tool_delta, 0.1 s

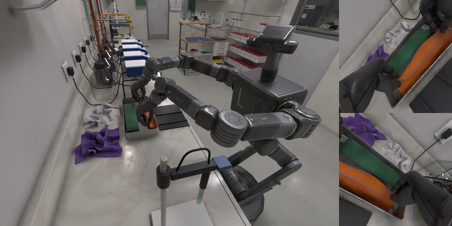R -166 496 833, 6 100 2, -96 6 -27, 1, tips 15 34 125, 21 51 126, 3 50 127, -13 47 122, -27 49 110. L -103 495 634, 6 100 0, 100 -6 -1, 1, tips 15 -34 125, 21 -50 126, 4 -50 126, -12 -47 122, -28 -50 109. Base. Camera 547, 1 57 82, 100 -2 0

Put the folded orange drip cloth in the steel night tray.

R500505510500500500499t501516495i499492497m501494497r500500500l500501500 L498495510500500499499t502486496i499507497m500504498r500500500l500500500 B500500500
